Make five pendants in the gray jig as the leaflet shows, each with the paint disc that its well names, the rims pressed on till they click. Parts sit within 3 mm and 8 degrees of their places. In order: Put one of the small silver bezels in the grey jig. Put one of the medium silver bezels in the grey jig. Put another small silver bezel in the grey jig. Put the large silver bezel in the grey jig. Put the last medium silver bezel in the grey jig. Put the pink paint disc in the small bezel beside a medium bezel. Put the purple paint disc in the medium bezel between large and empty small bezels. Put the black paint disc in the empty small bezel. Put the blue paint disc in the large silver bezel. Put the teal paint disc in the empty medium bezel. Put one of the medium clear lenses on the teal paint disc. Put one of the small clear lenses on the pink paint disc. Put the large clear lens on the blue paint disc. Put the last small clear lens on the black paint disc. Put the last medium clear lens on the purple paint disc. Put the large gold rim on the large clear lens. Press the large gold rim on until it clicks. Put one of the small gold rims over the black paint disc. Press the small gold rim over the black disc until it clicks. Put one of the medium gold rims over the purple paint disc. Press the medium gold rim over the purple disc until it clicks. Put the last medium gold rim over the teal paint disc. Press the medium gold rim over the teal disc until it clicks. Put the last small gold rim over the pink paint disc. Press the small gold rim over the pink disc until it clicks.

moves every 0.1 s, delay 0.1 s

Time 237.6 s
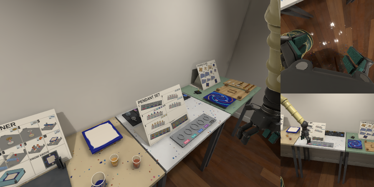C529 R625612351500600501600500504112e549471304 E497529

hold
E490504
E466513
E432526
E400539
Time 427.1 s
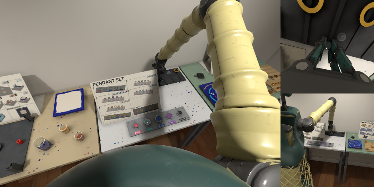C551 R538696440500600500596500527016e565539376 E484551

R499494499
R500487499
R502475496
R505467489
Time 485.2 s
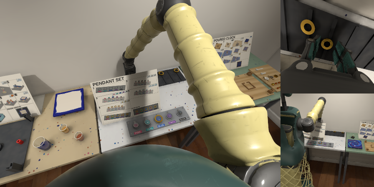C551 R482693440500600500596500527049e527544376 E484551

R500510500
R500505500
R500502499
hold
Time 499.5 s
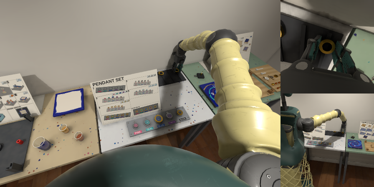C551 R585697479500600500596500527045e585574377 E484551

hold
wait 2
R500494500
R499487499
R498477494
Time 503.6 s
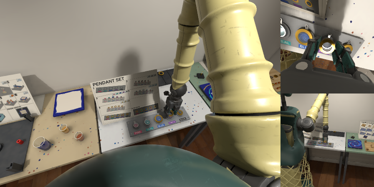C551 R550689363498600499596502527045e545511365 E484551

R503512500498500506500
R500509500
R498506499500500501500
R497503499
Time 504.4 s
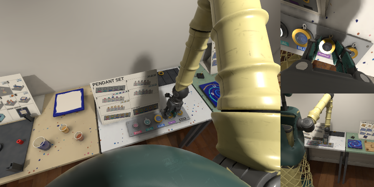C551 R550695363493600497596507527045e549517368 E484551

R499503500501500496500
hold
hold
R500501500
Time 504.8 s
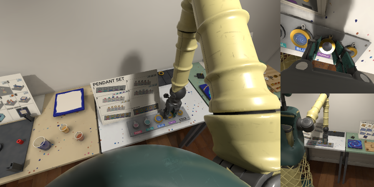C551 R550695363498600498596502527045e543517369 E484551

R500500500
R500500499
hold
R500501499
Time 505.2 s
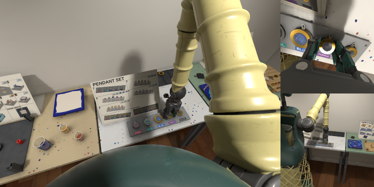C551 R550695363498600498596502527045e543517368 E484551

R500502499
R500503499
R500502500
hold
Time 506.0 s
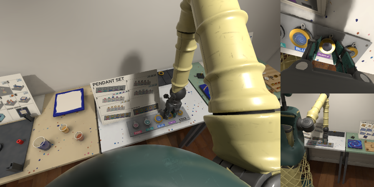C551 R550696363498600498596503527050e542518369 E484551

hold
R499496500
R499491500
R500490500501500499500
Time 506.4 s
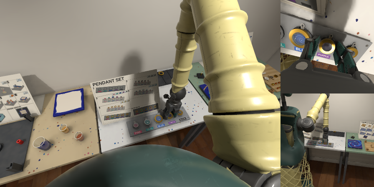C551 R550696363498600498596503527054e542517368 E484551

R500494499502500498500
R499497499
hold
hold
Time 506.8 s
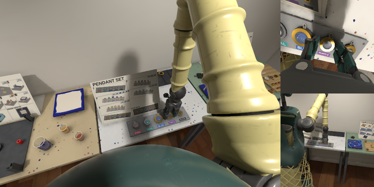C551 R550693362500600500596500527054e538515367 E484551

R501500500500500500479
R500500500
hold
hold
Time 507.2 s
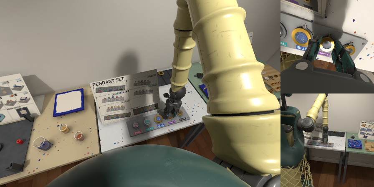C551 R550693363500600500596500527033e538515367 E484551

hold
R500503499
R500507499
R499508500
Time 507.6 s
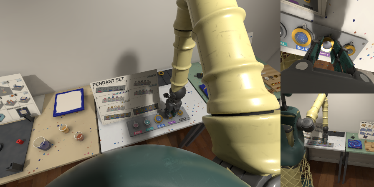C551 R550693362500600500596500527033e538515367 E484551

R500508500
R500510500
R500511500
hold
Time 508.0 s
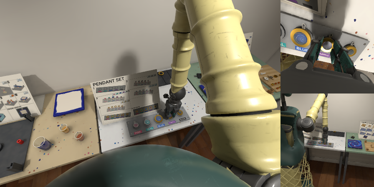C551 R550694363500600501596500527033e537517368 E484551

R500511500
hold
hold
R500506500499500500503
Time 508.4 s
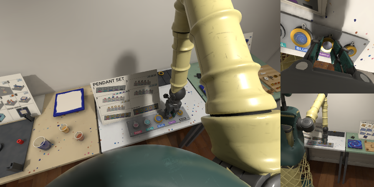C551 R550694363500600501596500527033e537517368 E484551

R500498501
R502484505
R504469511500500500535
R508465525
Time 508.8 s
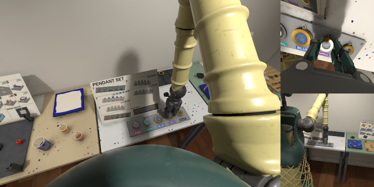C551 R551690364500600500596500527040e539513366 E484551

R512471540
R513480551
R512488555e557500494
R508493556e548510499
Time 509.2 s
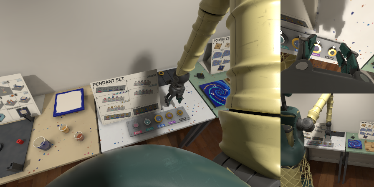C551 R555679381500600500596500527072e561502360 E484551

R503496556e537516504
R497500556e524521508
R494505557e515526512
R492507557e509528513
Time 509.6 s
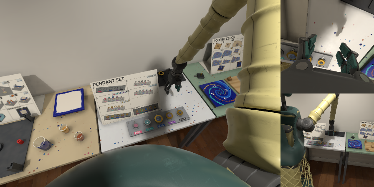C551 R557678406500600499596500527072e579509361 E484551

R491506555e504529514
R490506555e501531515
R491506555e498532515
R491507556e495534515
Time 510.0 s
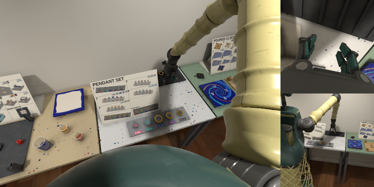C551 R554681433500600499596500527072e582526368 E484551

R491508557e492537515
R491510556e488540516
R490512553e485543516
R491514547e485543514
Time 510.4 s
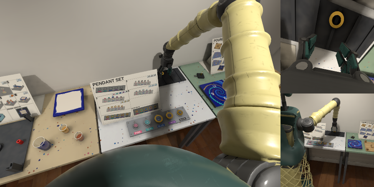C551 R551684454500600499596501527072e579538373 E484551

R492516539
R494513527
R496509516
R497503507
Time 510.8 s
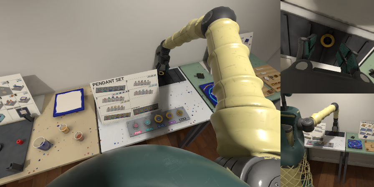C551 R549690469500600499596501527072e573555378 E484551

hold
hold
hold
hold
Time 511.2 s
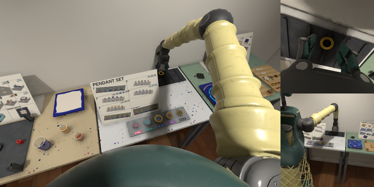C551 R549691470500600500596500527072e572557379 E484551

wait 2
R499504500500500500486
R499508500
R499512500
R499512500
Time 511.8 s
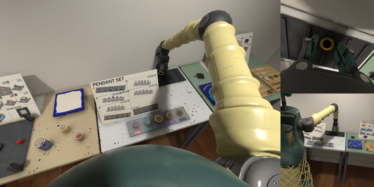C551 R549693470500600500596500527058e571560379 E484551

R499510499
R500506499
hold
hold
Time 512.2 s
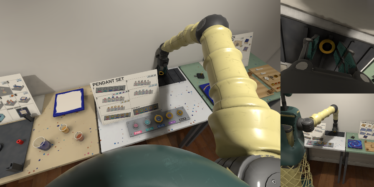C551 R549697470500600500596500527058e570562380 E484551

R499499500500500500480
hold
hold
hold
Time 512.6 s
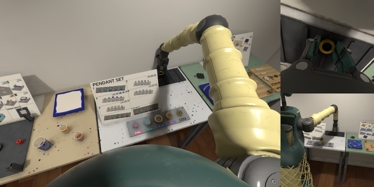C551 R549697470500600500596500527045e570562380 E484551

hold
hold
R500500500501500500490
hold
R500500499500500500500
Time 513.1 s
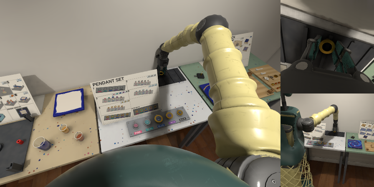C551 R549697470500600500596500527045e570562380 E484551

hold
hold
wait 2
R499495500
R500488499
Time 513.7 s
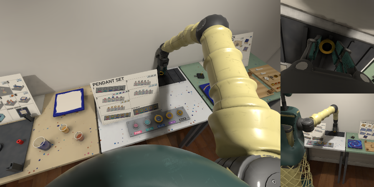C551 R549697470500600500596500527045e570562380 E484551

R500476495
R501469487
R502468473
R504472459e518451486
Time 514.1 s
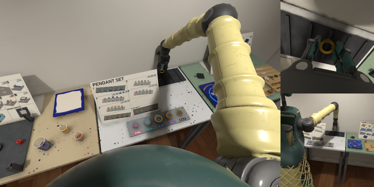C551 R549687466500600501596500527045e573553378 E484551

R504478450e518452484
R505482447e515456483
R505486446e511460483
R505488446e508462483
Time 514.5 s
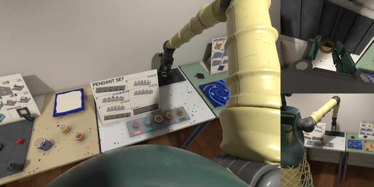C551 R551677443499600501596500527045e580528369 E484551

R505490445e504465484
R504490445e502467484
R504492445e499469484
R504494445e495471485
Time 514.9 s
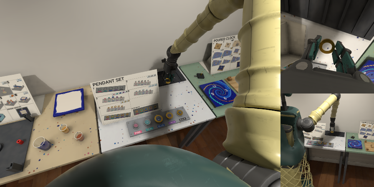C551 R552674422499600501596501527045e581516364 E484551

R504496446e491474487
R502497445e486476488
R498499445e479478491
R494500445e469480493
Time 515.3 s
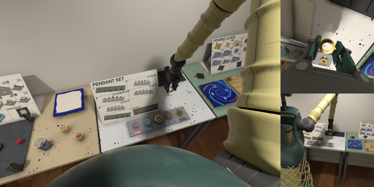C551 R553672396499600501596501527045e574502357 E484551

R486502448e458485497
R478506450e448491500
R470509456e439498502
R464512462e434505503
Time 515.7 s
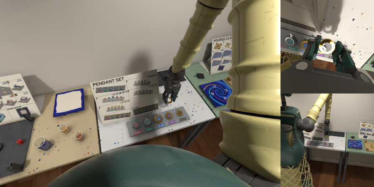C551 R544674375500600501596500527045e552497357 E484551

R460515466
R458517469
R458518470
R458518472e434518493
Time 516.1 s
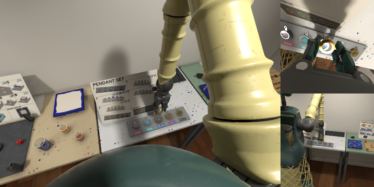C551 R526682362500600500596500527045e522503357 E484551

R462517475e442518491
R469514479e453516491
R479510486e471511494
R488506491e485507497
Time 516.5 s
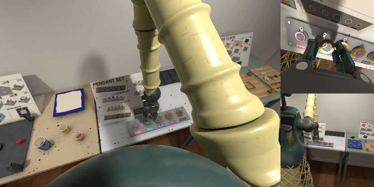C551 R514687354500600500596500527045e504509354 E484551

R494503496e495503500
Re499501500
hold
hold
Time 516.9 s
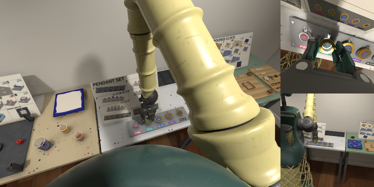C551 R511689352499600500596501527045e500511353 E484551

hold
hold
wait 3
R500504499499500502500
R500509498498500504500
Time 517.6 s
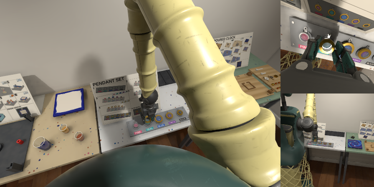C551 R511689352499600500596501527045e500510353 E484551

R501511498498500506500
R502511499498500506500
R501509500
R500506500
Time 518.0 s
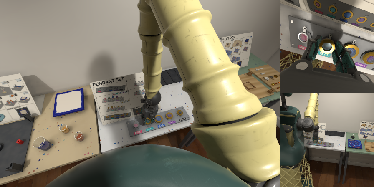C551 R511694352491600497596509527045e510516361 E484551

R498504499
R497502499501500499500
R497502499502500496500
R497501500502500494500
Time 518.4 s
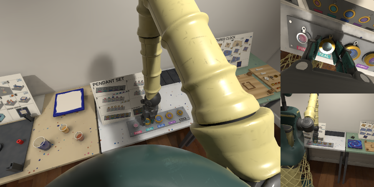C551 R511695352493600498596508527045e508517361 E484551

R498501500502500495500
R499502500501500497500
hold
hold
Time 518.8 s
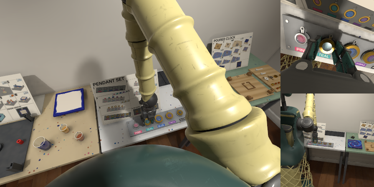C551 R511695352499600499596501527045e496518356 E484551

hold
R499501501500500499510
R499501501500500500509
hold
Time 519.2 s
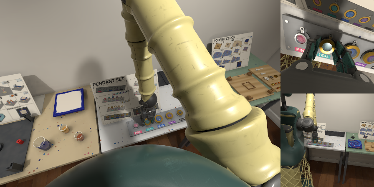C551 R511696352500600499596501527055e496518356 E484551

hold
R501497499
R500492499
R500491499
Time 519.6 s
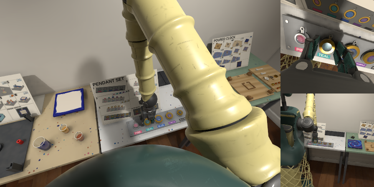C551 R511695351499600499596501527054e497518356 E484551

R500494499501500499500
R501498498
R500499499
hold
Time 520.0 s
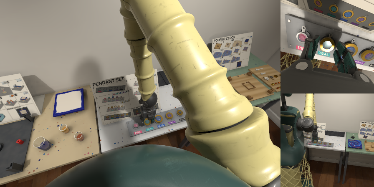C551 R511693351500600500596500527054e496515354 E484551

R500500500500500500479
hold
hold
hold
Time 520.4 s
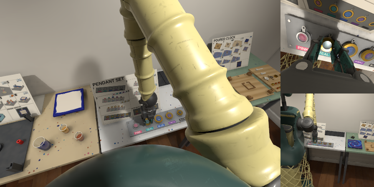C551 R511693351500600500596500527033e495515354 E484551

R500500500
R500503500
R500506500
R500508500
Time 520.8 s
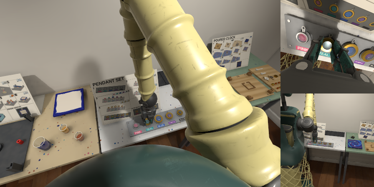C551 R511694351500600500596500527033e495516354 E484551

R500508500
R500510500
R500511500
hold
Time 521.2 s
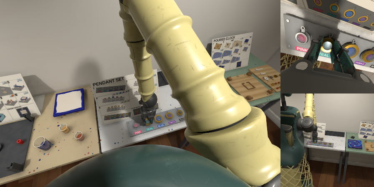C551 R511694352500600501596500527034e495517355 E484551

R500511500499500500497
R500511500499500500508
hold
R500512500500500500490
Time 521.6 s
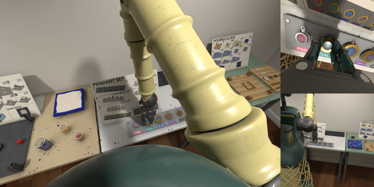C551 R511694352500600500596500527033e495517355 E484551

hold
R499512500499500500504
R500512500499500500507
hold
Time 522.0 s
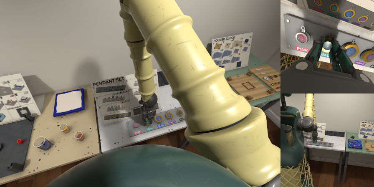C551 R511694352500600501596500527026e495517355 E484551

hold
R500501501500500500500
R500500501
hold
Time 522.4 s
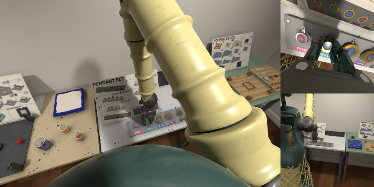C551 R511694352499600501596500527032e495517354 E484551

hold
hold
hold
R500495500500500500504
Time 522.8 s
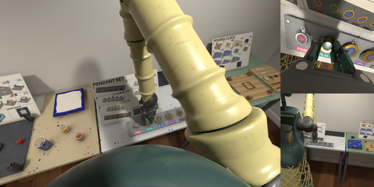C551 R511694351499600501596500527033e495517355 E484551

R500487500
R499475502
R497464505
R493456513
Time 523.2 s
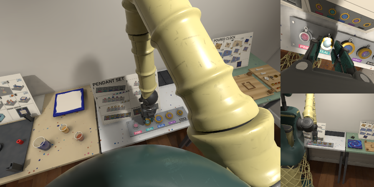C551 R511684352499600501596500527037e501506351 E484551

R490452520500500500527
R487452526
R486453529
R484455531
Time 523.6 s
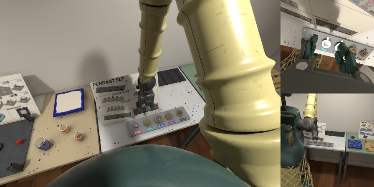C551 R505663363499600501596500527064e520487344 E484551

R484456531e546477490
R483456532e542481491
R483456533e536485491
R483458533e529489493
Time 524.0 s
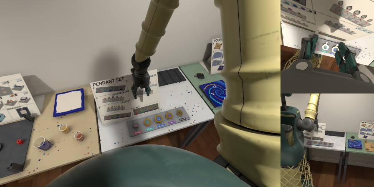C551 R500647375499600501596500527064e533480340 E484551

R482460534499500499500e523494495
R480463538e517498499
R479468541500500500500e510503504
R478476545e503509511
